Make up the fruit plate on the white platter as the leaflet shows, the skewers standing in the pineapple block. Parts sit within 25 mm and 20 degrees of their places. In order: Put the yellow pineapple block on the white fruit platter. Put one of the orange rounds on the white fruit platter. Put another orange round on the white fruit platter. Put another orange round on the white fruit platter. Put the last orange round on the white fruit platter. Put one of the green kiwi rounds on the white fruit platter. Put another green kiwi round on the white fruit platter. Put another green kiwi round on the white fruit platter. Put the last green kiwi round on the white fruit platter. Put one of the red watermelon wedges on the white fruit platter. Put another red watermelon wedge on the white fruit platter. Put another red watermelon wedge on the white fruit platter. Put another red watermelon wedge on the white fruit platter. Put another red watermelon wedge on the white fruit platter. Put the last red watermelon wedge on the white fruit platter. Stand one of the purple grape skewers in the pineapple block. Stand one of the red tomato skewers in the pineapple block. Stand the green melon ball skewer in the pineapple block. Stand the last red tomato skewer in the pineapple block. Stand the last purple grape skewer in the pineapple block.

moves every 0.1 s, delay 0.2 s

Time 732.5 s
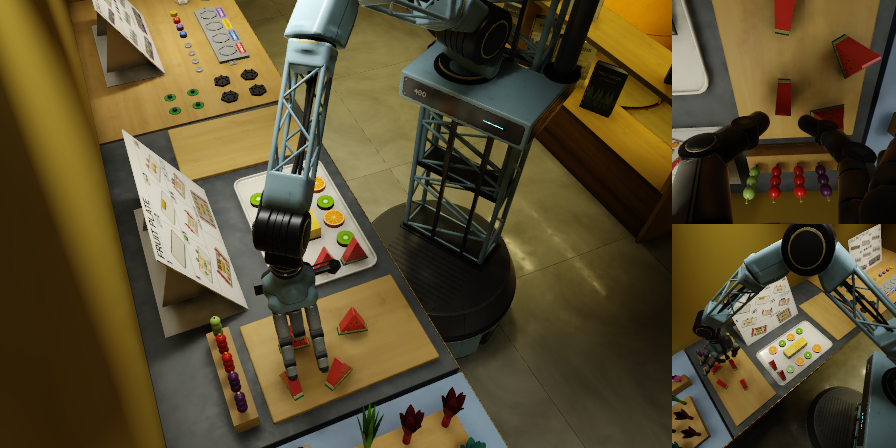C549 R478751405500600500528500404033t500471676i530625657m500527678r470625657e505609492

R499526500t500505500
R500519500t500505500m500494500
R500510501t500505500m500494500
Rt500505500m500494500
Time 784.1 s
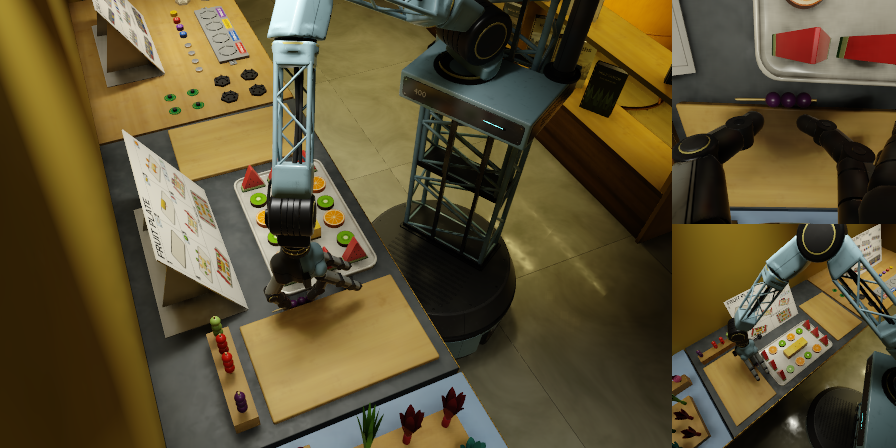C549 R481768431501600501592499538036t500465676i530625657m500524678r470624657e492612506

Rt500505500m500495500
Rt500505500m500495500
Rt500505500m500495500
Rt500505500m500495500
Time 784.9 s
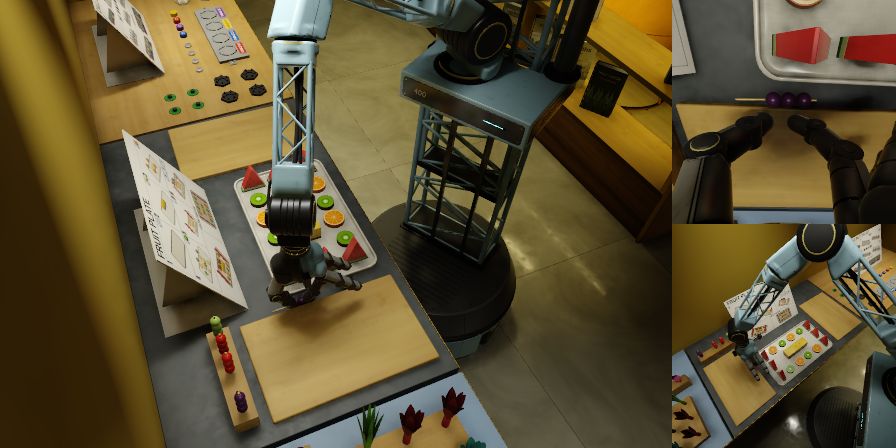C549 R481768431501600501592499538014t500476676i530625657m500513678r470624657e492612506

Rt500505500m500496500
Rt500505500m500497500
Rt500505500
R502500504500501501500t500501500m500508500
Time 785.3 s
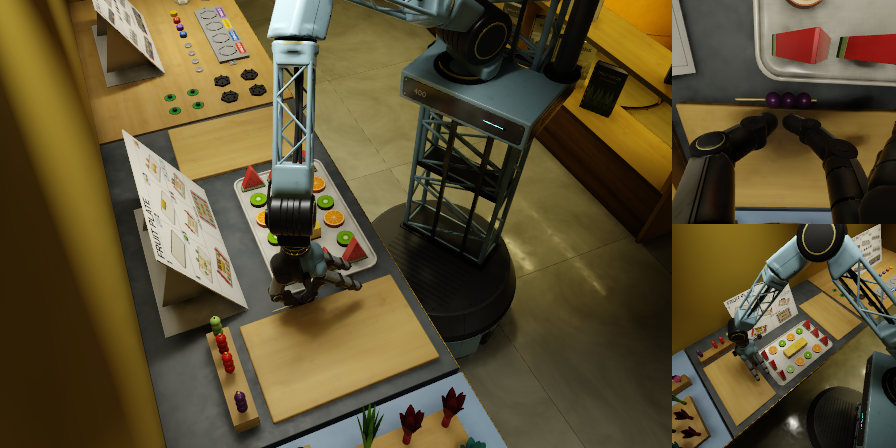C549 R481768431501600501592499538003t500481676i530625657m500508678r470624657e492612506

R506500512498504504500t500495500m500512500
R508500518497507506500t500491500m500515500
R508501519498507505500t500490500m500512500
R506504514499504504500t500493500
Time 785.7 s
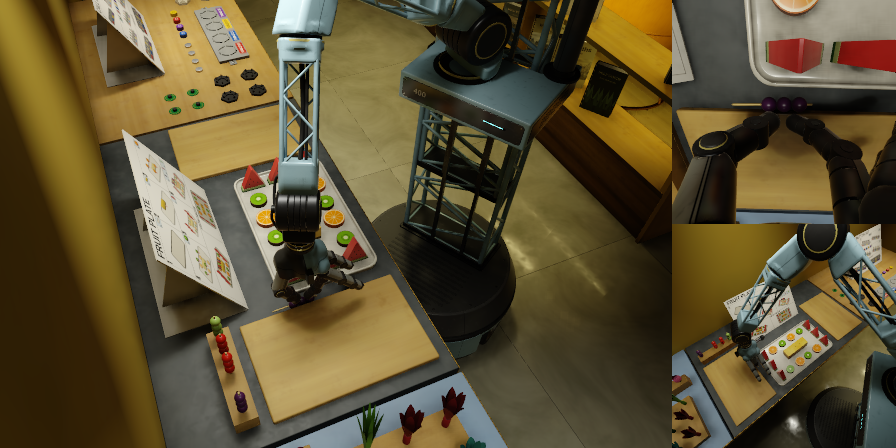C549 R482768434497600499594503534009t500482676i530625657m500515678r470624657e495609505

R502508507
R501510501
R499508499
R498505499
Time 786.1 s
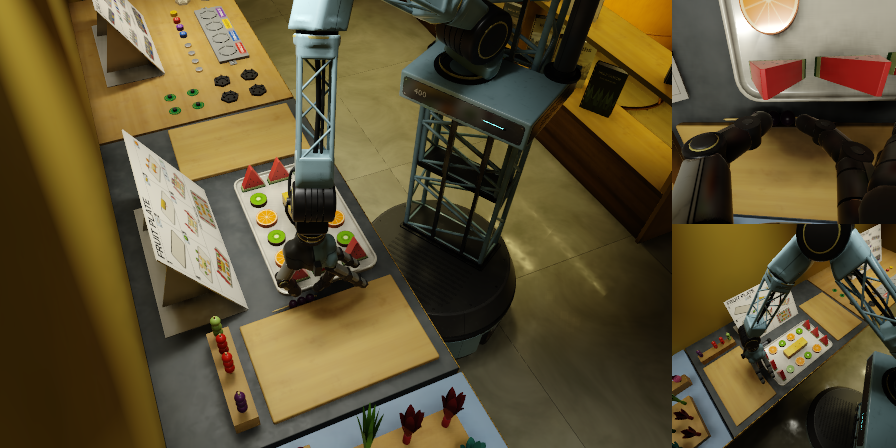C549 R484771439492600497595508529027t500474676i530625657m500524678r470624657e501604502

R497501499
R494500498
R490500496
R487500494
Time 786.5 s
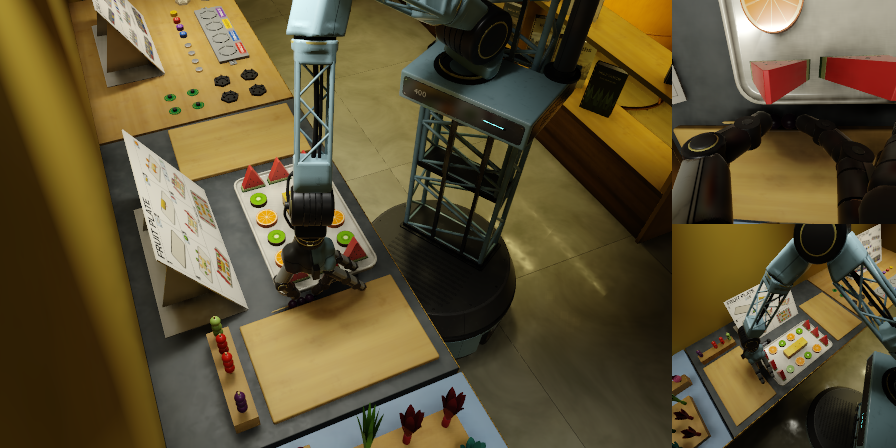C549 R483772438492600498595508529027t500474676i530625657m500524678r470624657e500606501

R484500493
R483501493
R481501492
R481500491
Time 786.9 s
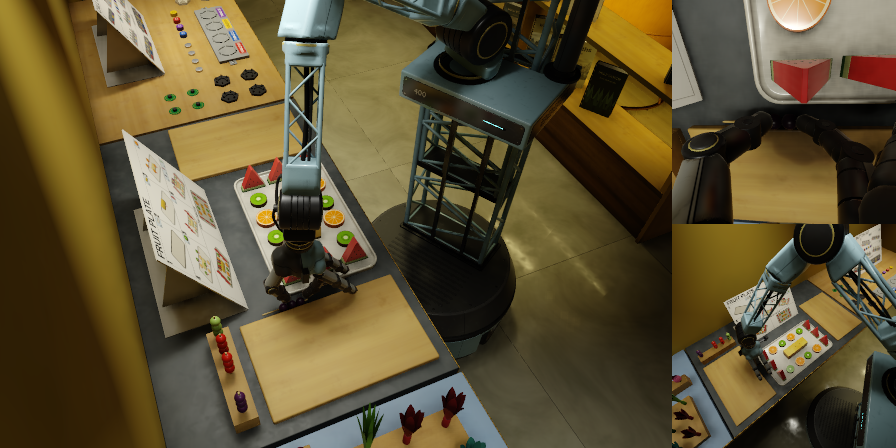C549 R477772436492600498595508529026t500474676i530625657m500524678r470624657e497608502

R481501491t500498501
R481500491
R483500492t500497501
R487501494t500497501
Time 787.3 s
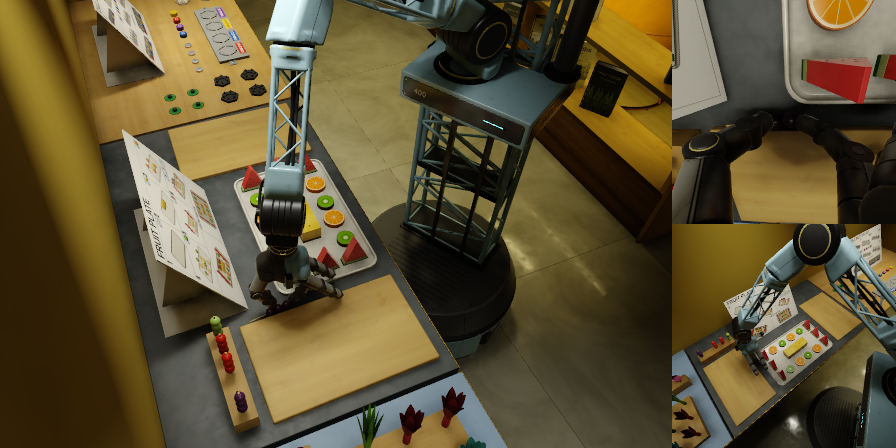C549 R469772433492600498595508529025t500475675i530625657m500524678r470624657e493612503

R491501496
R494500497t500497501
R497498498
R498494499499502499500
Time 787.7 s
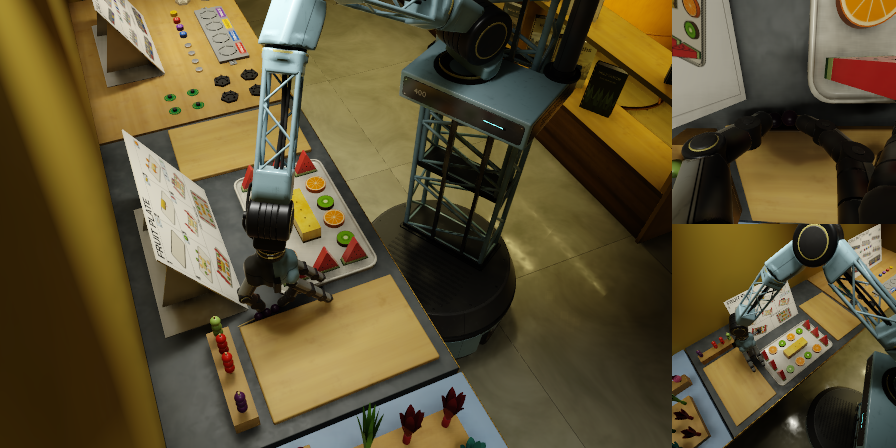C549 R463772430492600498595508529026t500474676i530625657m500524678r470624657e491615504

R498488499499506498500t500498501
R498487500499512497500t500501500
R502491500498518495500
R503495501497524493500
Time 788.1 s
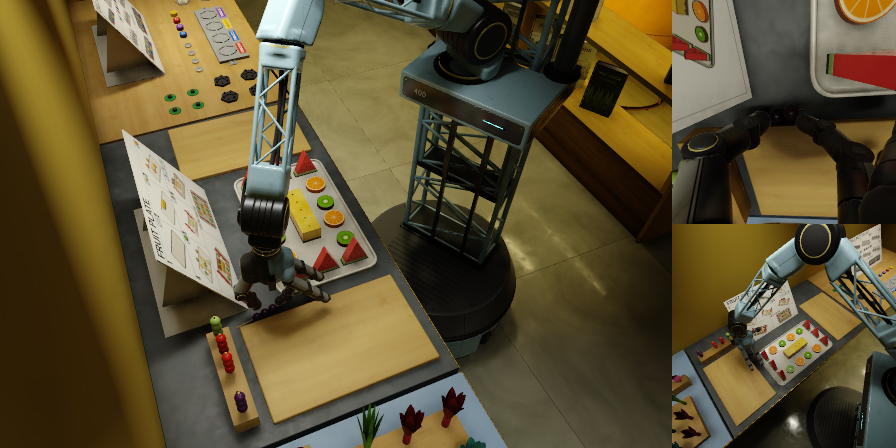C549 R462769430494600497597507523029t500472677i530625657m500524678r470624657e490615505

R502497501495528492500
R501498501494530492500
R502499501493531493500
R502500501492530494500
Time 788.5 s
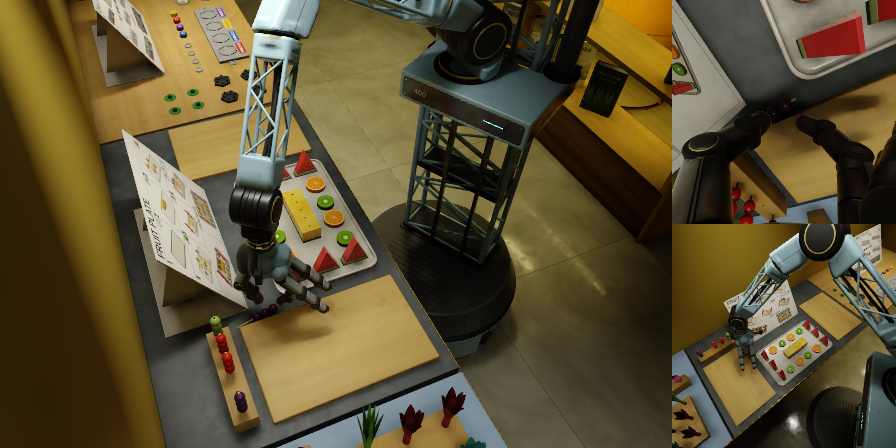C549 R464767430502600492599497485028t500473676i530625657m500524678r470624657e489613509

R502500501491530495500
R502501501491530496500
R503503501491530497500
R503504501491529498500
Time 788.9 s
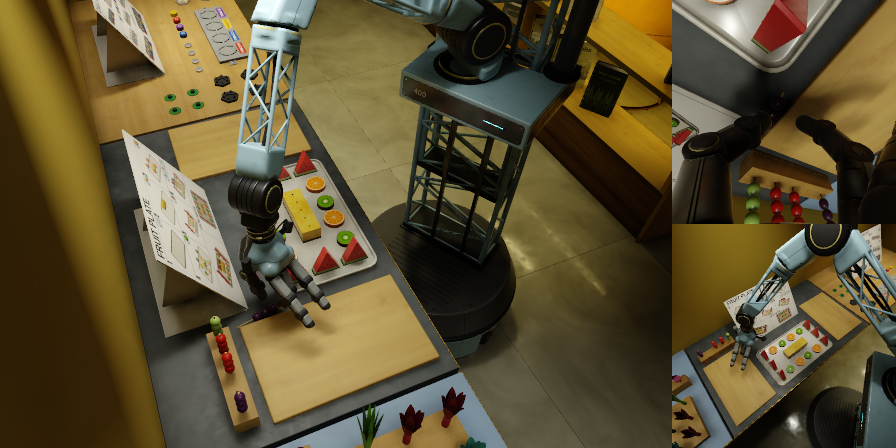C549 R464766430503598478581484443028t500473676i530625657m500524678r470624657e489611513

R503504501491527500500
R502503501493522501500
R502501500495515501500
R501501500497509501500
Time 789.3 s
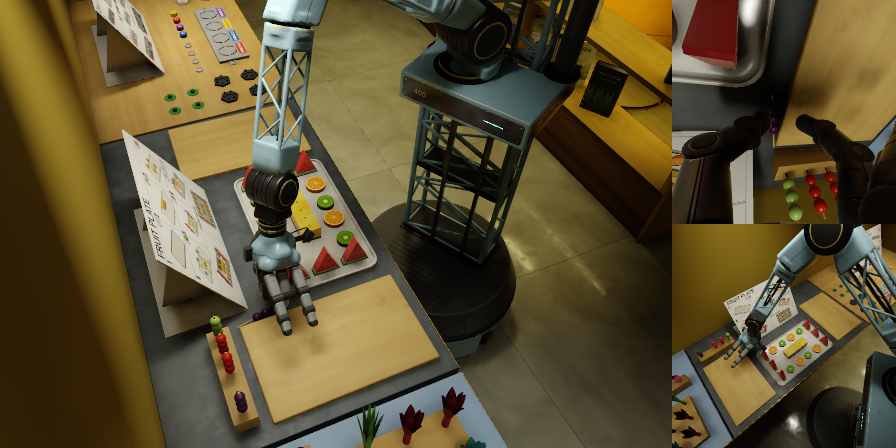C549 R465768430494594466550474417028t500473676i530625657m500524678r470624657e494606510

hold
hold
hold
R498503505501490499500
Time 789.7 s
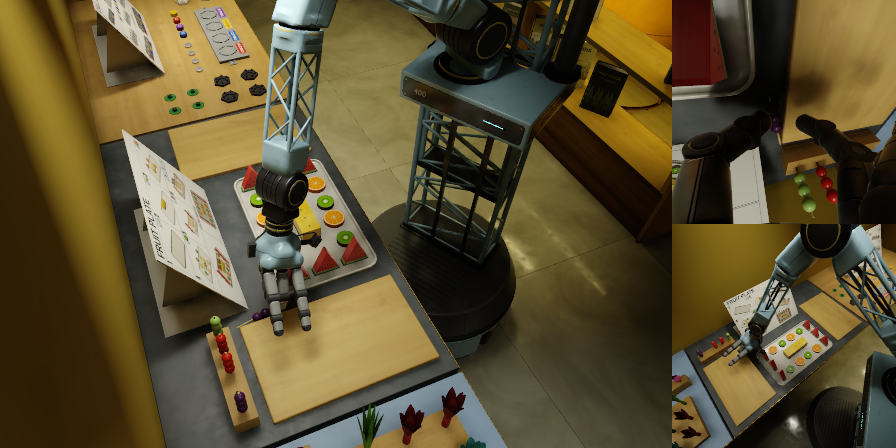C549 R465768430489592464540471413028t500473676i530625657m500524678r470624657e498604507

R496507508501482498500
R494511508500484498500
R497511502499489499500
R500509500500493500500
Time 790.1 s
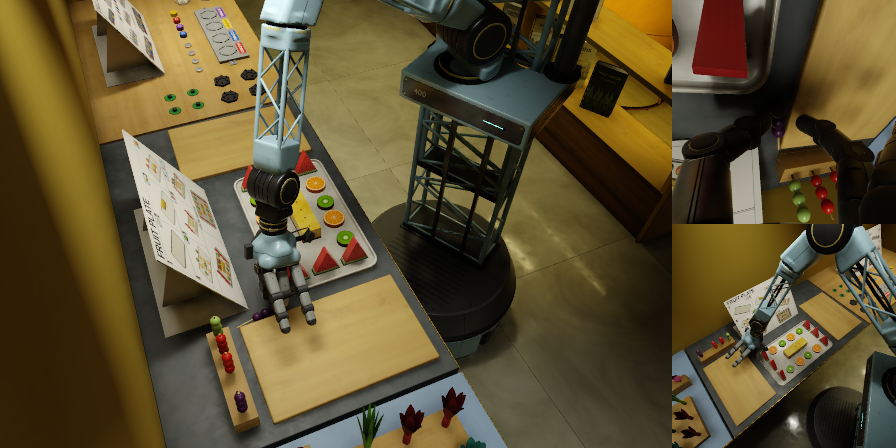C549 R464771432496593463553471420028t500473676i530625657m500524678r470624657e491607513

R498506503
R496502504501498501500
R495502506503498503500t500499500
R495503506506498505500t500498500
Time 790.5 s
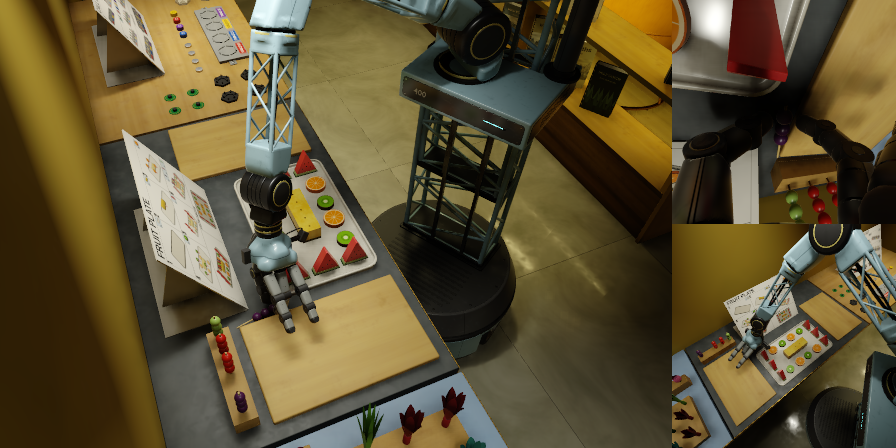C549 R464774433499593463560471425025t500475676i530625657m500524678r470624657e485613518

R496504506508499506500
R496504505508500506500t500496501m500499500
R497504505507500505500
R497504504505501503500m500496500
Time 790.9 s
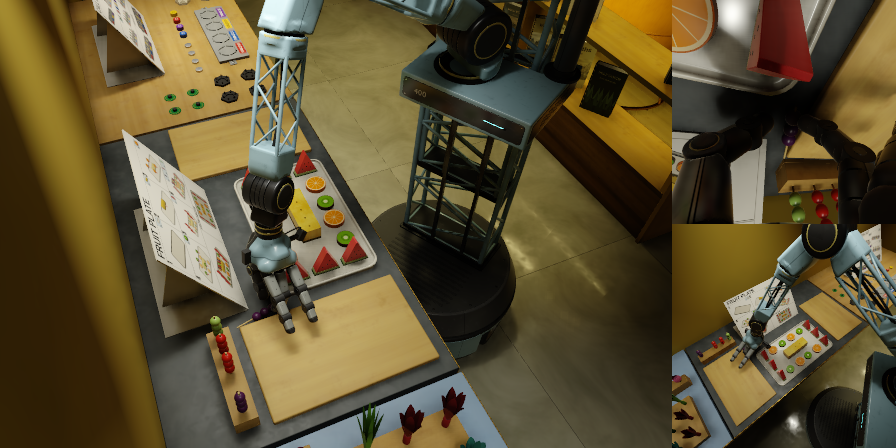C549 R462774435493596471564482425028t500475675i530625657m500527678r470624657e491610510

R498505502503501502500t500499500m500493500
R499505502t500501500
Rm500491499
R499505502501500500500m500490499
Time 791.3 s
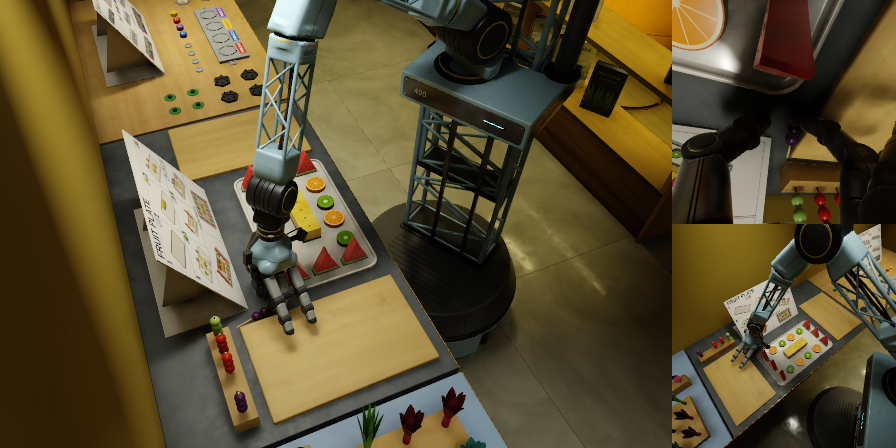C549 R461774435490596475564487424033t500473676i530625657m500529678r470624657e497608503

R501502499497501497500m500489499e490504510
R504500496493502494500m500489499
R505501495491502493500m500491499
R505501494491502493500
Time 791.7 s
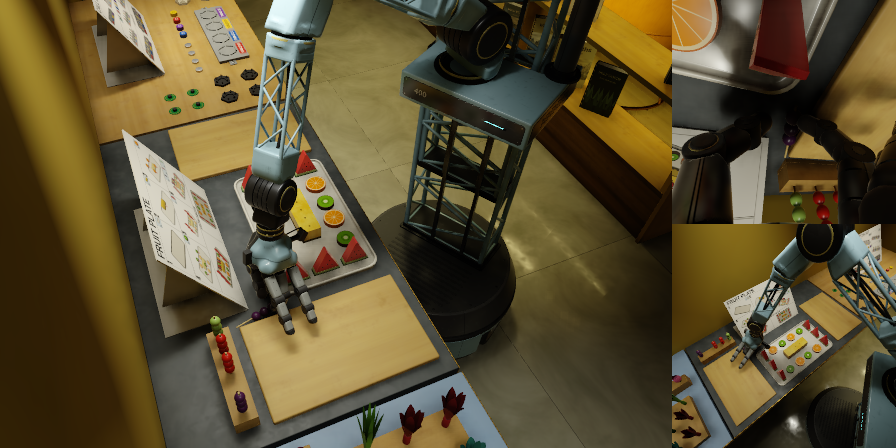C549 R462774435493596472563483424027t500474676i530625657m500524678r470624657e495608505

R504502495494501495500m500498499
Rm500504500
Rm500506501
Rm500506501
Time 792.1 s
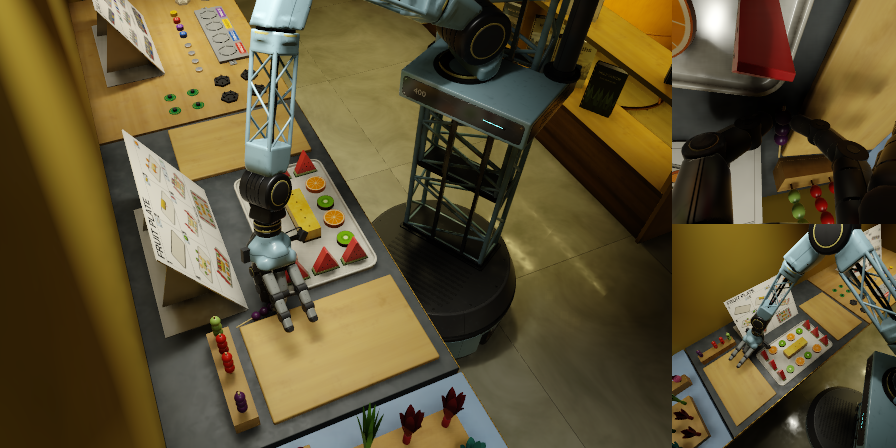C549 R463774433499593463559471425019t500475675i530625657m500517677r470624657e486612517

R500502500500500500500t500499501
R499501503502500502500t500498501
R497499505505501503500
R496498507505501504500
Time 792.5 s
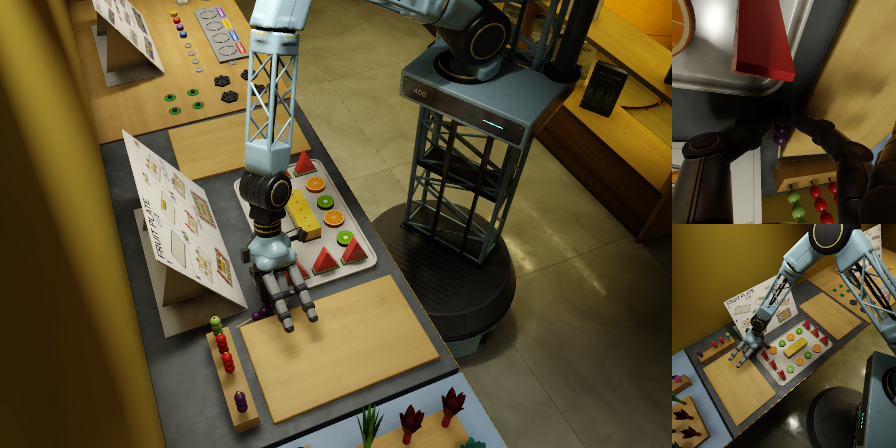C549 R463774433498593464559472425024t500476675i530625657m500523678r470624657e485613517

R495498506504501504500
R495498506503501502500
R496498506502500501500t500500499
R495498507
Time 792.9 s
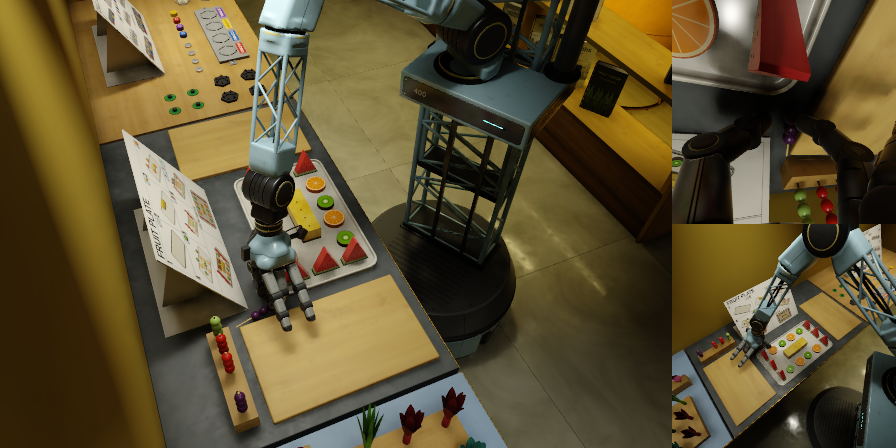C549 R461773436493595470560479423027t500473676i530625657m500524678r470624657e492609511

R495498507
R496499506
R497499504
R498498502
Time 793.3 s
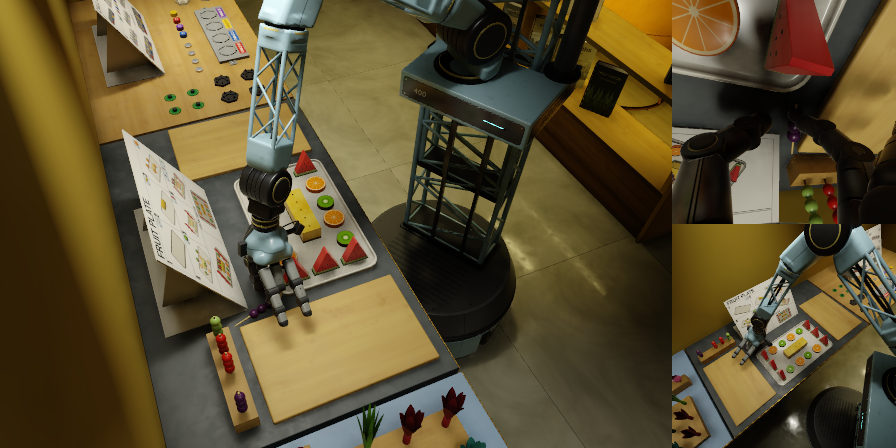C549 R459772439493595471560481422027t500474675i530625657m500524678r470624657e492607512

R500496500
R503495497
R505496493
R507499491502501501500
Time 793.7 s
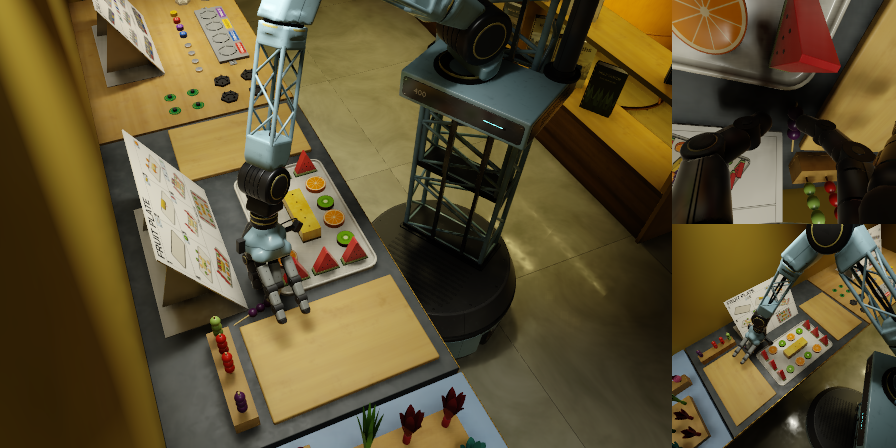C549 R459771439493595471560481422027t500474675i530625657m500524678r470624657e492607513

R507501490
R505501493501500501500
hold
hold
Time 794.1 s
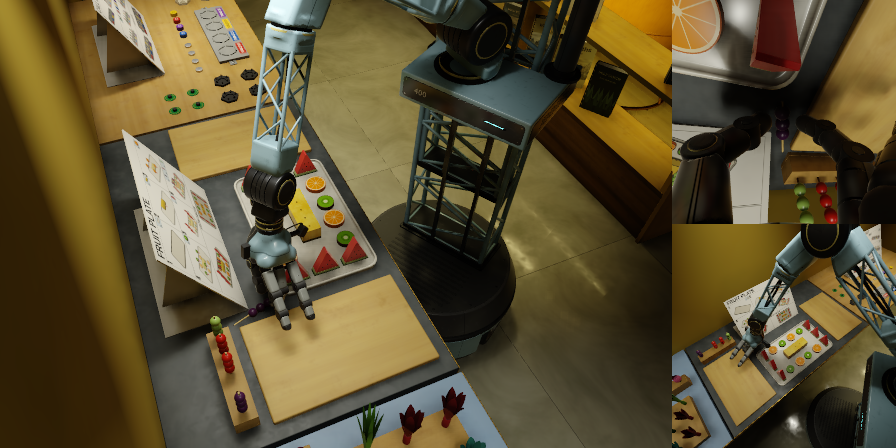C549 R462771435492596472560483422027t500473675i530625657m500524678r470624657e495606508

hold
hold
hold
R500505500504497501500
R500509499507494503500
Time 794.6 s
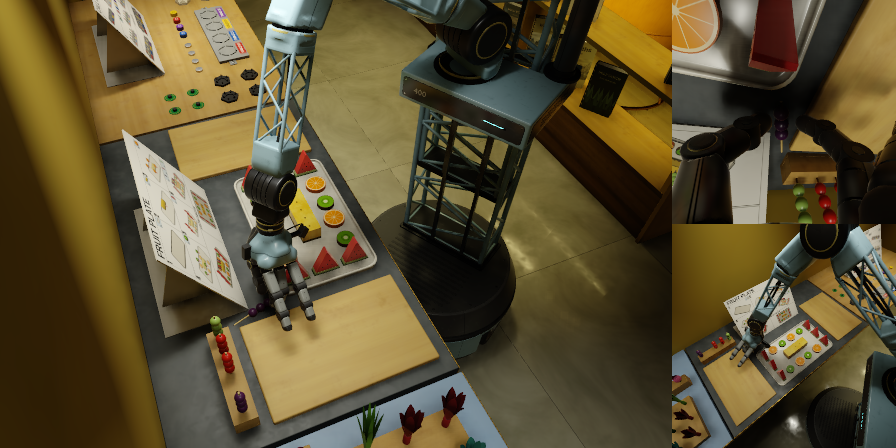C549 R462771436492596473560483422027t500473675i530625657m500524678r470624657e496606507

R500510498507495503500
R500507500506498502500
R500505501504500501500
hold
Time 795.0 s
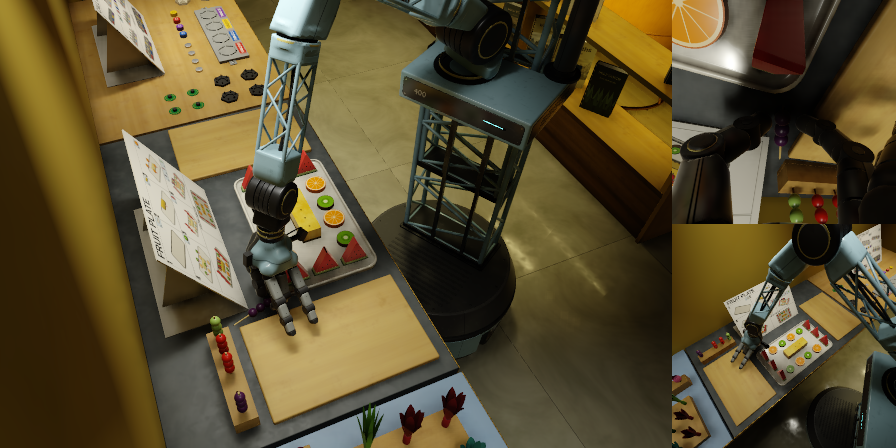C549 R462774435490597479565490425027t500473675i530625657m500524678r470624657e499607500

R500501500501500501500
Rt500500501
hold
R500501500
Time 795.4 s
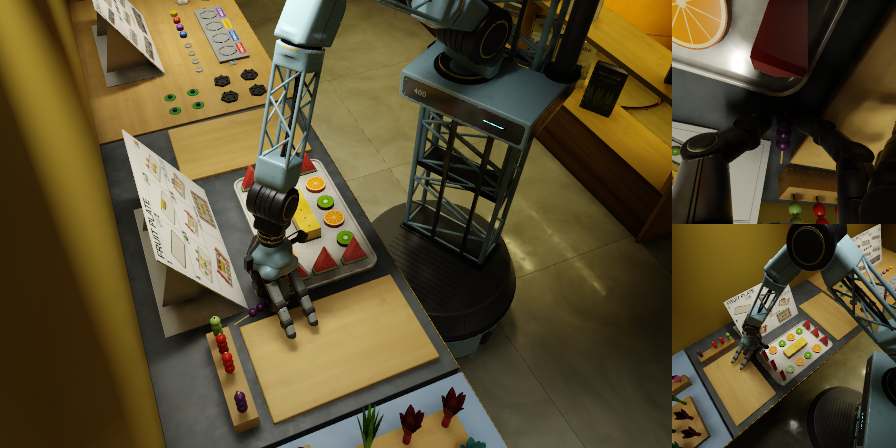C549 R462775436489598483565494424027t500474675i530625657m500524678r470624657e501608497

Rt500501501m500498500
R500501499t500504500m500495500
Rt500505500
Rt500505500m500495500
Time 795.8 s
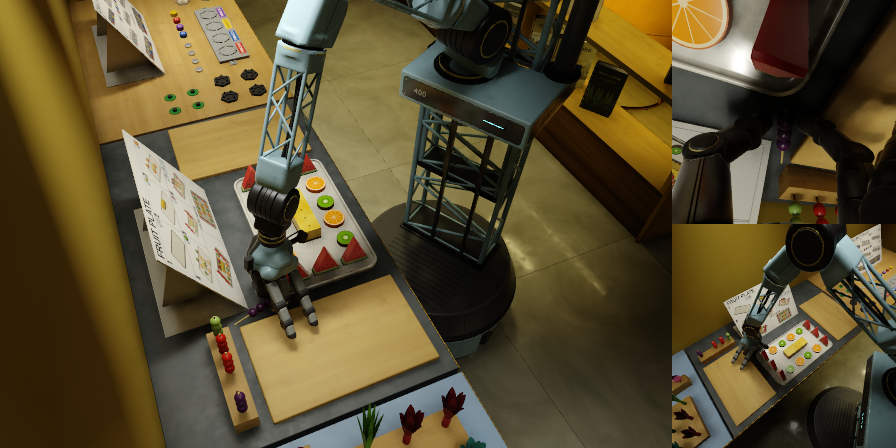C549 R462775436489598483565494424026t500474676i530625657m500524678r470624657e502608496

Rt500505500m500495500
Rt500505500m500495500
Rt500505500m500498500
Rt500502499i500499501m500496498r500499500
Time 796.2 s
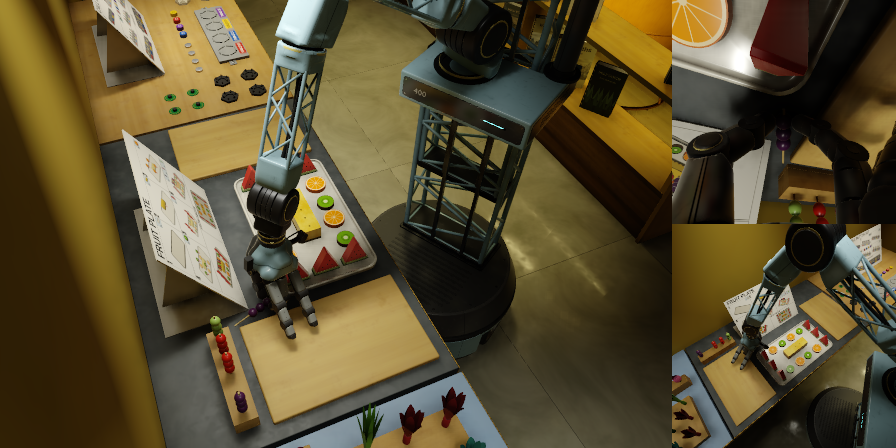C549 R461775435489598483565495424017t500478676i530625657m500519678r470624657e502608496

Rt500503498i500496504m500493497r500496504
Ri500493506r500493506
Rt500505499i500492506m500493498r500492506
R501499500t500505499i500494505r500492506
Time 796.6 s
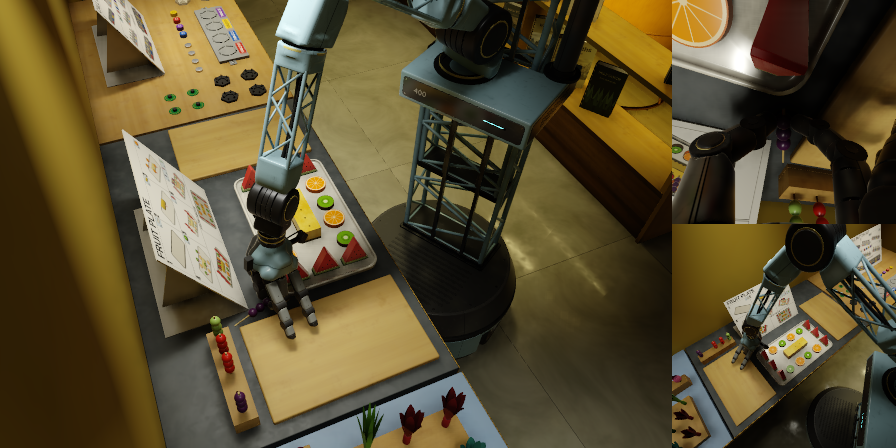C549 R461775435489598483565495424014t500480676i530624658m500517678r470623658e502608496

R501497500i500493505r500493505
R500492500i500493505r500492505
R500488500i500496503r500492505
R500485500i500496503
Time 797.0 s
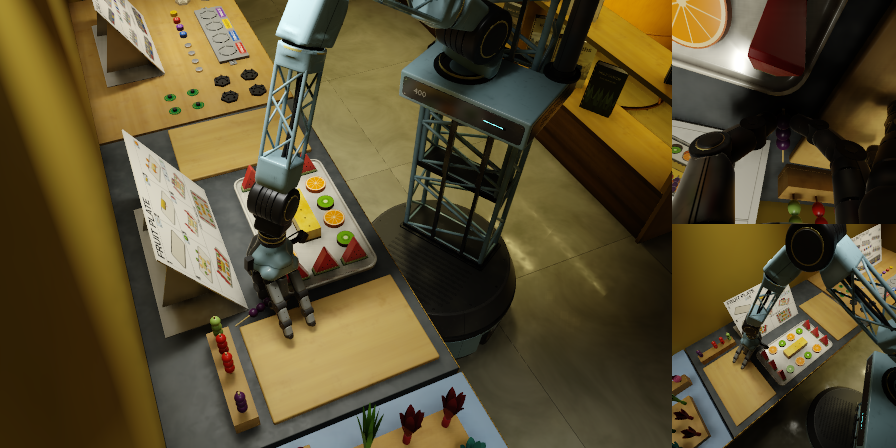C549 R462775435489598483565494424013t500480676i530616664m500517678r470614665e502608496

R499484500t500503499i500498501m500495499r500498501
R499490500i500500499r500501499e505493502
Rm500495498r500503499
R500500499i500500499
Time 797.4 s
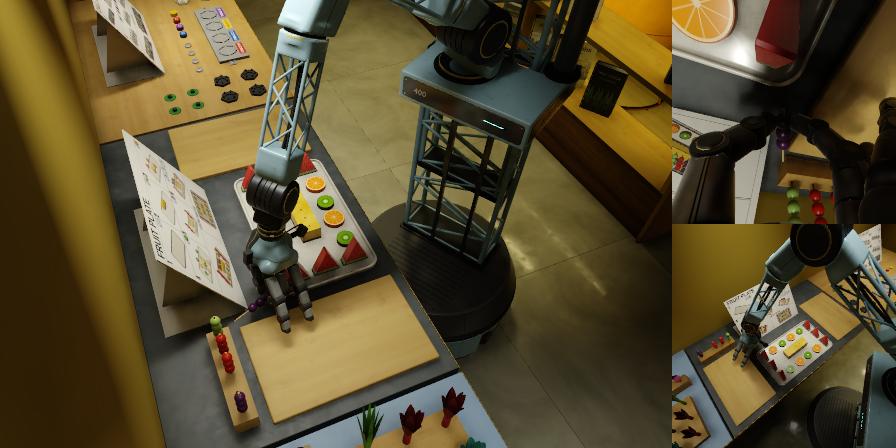C549 R462769435489598483565494424013t500480676i530610669m500517678r470607670e504604499

hold
R501498500
R503489501500498500500i500501500r500502498
R505479503501496499500
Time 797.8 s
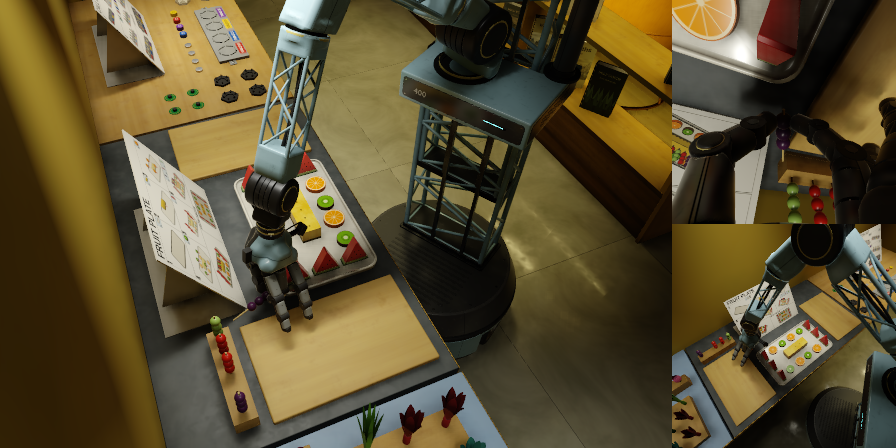C549 R461768435489598483565494424014t500480676i530609668m500517678r470610669e504603499

R507474505503491497500
R509474506505486496500r500499500
R511476508506484496500
R512478509506483496500
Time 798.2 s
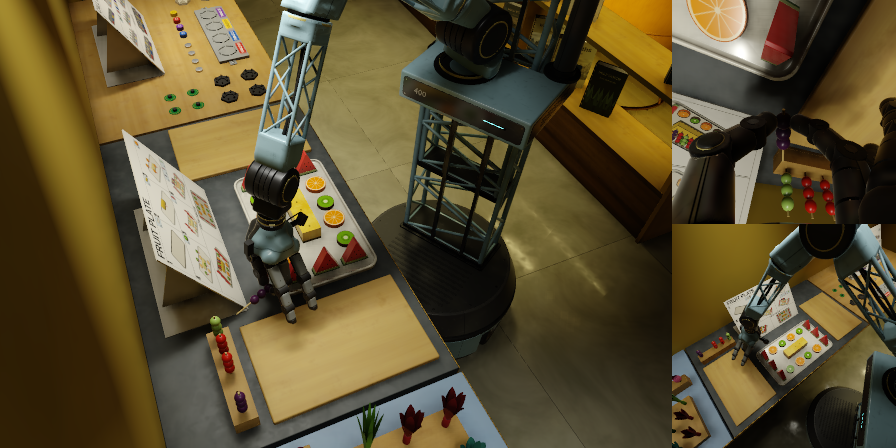C549 R464760436492598484570495429014t500480676i530611668m500517678r470611667e505598504

R514482511506483496500
R514484512506484497500t500504499i500499501m500494498r500500501
R516484512507484497500i500497502m500493498r500498501
R516485513507483498500i500496502r500497502
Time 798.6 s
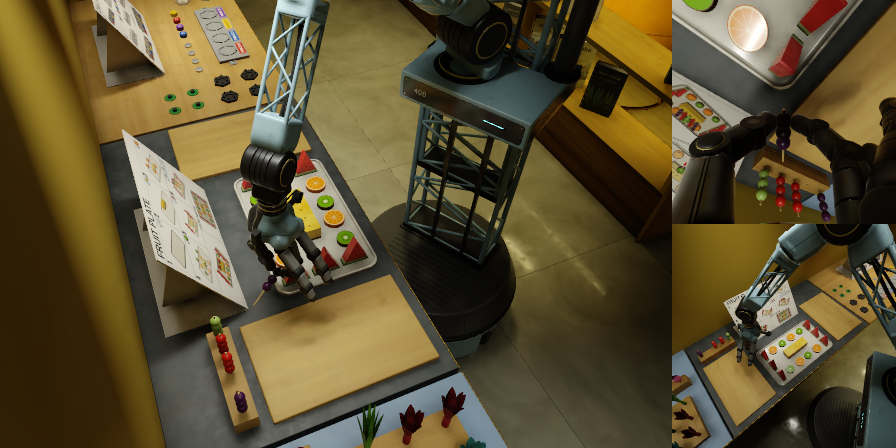C549 R469751441500600492586496448014t500480676i530611668m500517678r470610668e504594512

R516486513507483498500i500496502r500496502
R516485513507484498500
R516485513507484499500
R515486514507484499500
